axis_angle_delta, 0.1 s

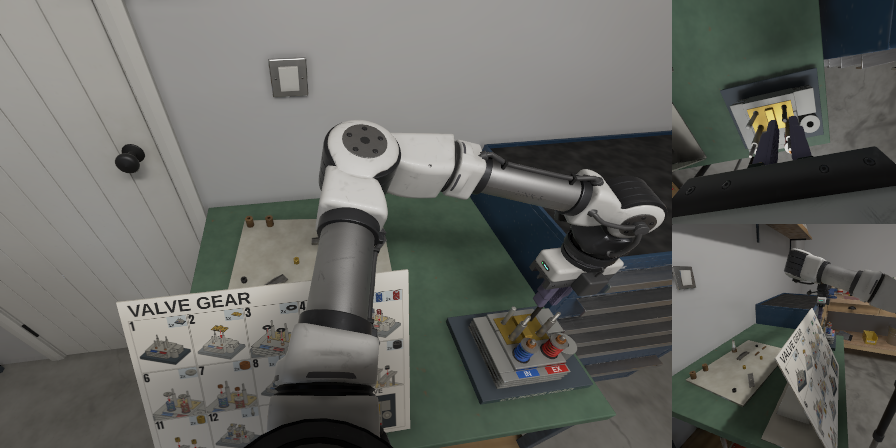R 520 -437 150, 1 -1 -100, 1 -100 1, 16. Base. Camera 251 -11 658, 71 -10 -70, -13 -99 0

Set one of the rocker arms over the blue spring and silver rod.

position: 1.6 1.9 3.0; rotation: 0.00 0.00 1.00 4.5; gripper: 3.5
base: 0.0 0.0 0.0
